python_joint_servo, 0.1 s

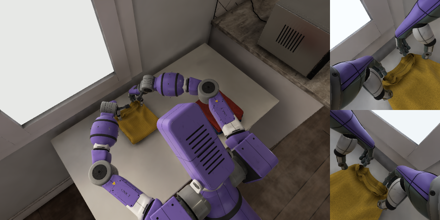R joints 130 21 -105 64 -91 53 -147, 689 -59 73, -14 5 -99, 96 26 -12, 46, tips 15 16 124, 21 78 126, 4 78 125, -12 78 122. L joints 119 23 -82 65 72 -64 31, 688 69 73, -14 -5 -99, -96 25 13, 46, tips 15 -16 124, 21 -77 125, 4 -78 125, -13 -77 121. Torso joints 306. Base. Camera 79 220 1114, 39 -31 -87, -63 -78 -1
right.servo_j([2.271, 0.367, -1.827, 1.119, -1.594, 0.921, -2.561])
right.gripper.move(0.046)
right.move_thumb(0.015, 0.016, 0.124)
right.move_index(0.021, 0.078, 0.126)
right.move_middle(0.004, 0.078, 0.125)
right.move_ring(-0.012, 0.078, 0.122)
left.servo_j([2.070, 0.400, -1.437, 1.132, 1.264, -1.125, 0.543])
left.gripper.move(0.046)
left.move_thumb(0.015, -0.016, 0.124)
left.move_index(0.021, -0.077, 0.125)
left.move_middle(0.004, -0.078, 0.125)
left.move_ring(-0.013, -0.077, 0.121)
torso.move(0.306)
base.move(0.000, 0.000, 0.000)

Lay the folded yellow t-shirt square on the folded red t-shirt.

right.servo_j([2.273, 0.372, -1.831, 1.133, -1.608, 0.912, -2.537])
left.servo_j([2.064, 0.415, -1.435, 1.158, 1.249, -1.109, 0.569])
left.gripper.move(0.047)
left.move_thumb(0.015, -0.015, 0.124)
